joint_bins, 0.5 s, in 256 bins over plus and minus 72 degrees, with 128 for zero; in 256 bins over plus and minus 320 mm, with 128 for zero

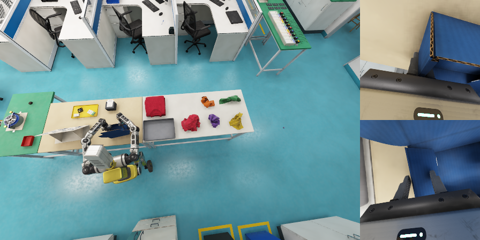R joints 91 14 -104 52 -62 104 -140, 474 -116 75, -50 1 -87, 4 100 -1, 48. L joints 90 9 -116 46 -57 96 -149, 484 112 29, -47 2 -88, -4 -100 0, 9. Torso joints 351. Base. Camera -149 -611 1682, 32 -13 -94, -28 -96 4

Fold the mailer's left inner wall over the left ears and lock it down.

126 130 127 130 126 125 128 110 129 130 128 132 128 127 130 16 128 128 128 128
